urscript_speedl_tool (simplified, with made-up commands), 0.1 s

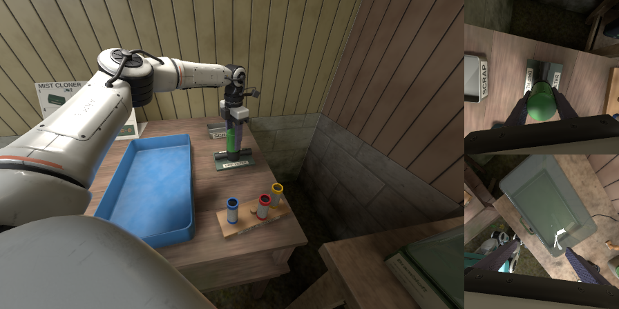R 466 137 -93, 0 100 0, 82 0 -58, 128. L 6 371 549, 0 100 0, 51 0 -86, 54. Base. Head 35 38. Camera 1321, 0 62 79, 100 0 0

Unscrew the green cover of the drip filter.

right: speedl(in_tool([0.000, 0.000, 0.000, 0.00, 0.00, 0.00]), a=5)
right: rq_move(0)
left: speedl(in_tool([0.000, 0.000, 0.000, 0.00, 0.00, -0.02]), a=5)
left: rq_move(125)
set_base([0.000, 0.000, 0.00])
set_head([0.00, 0.00])
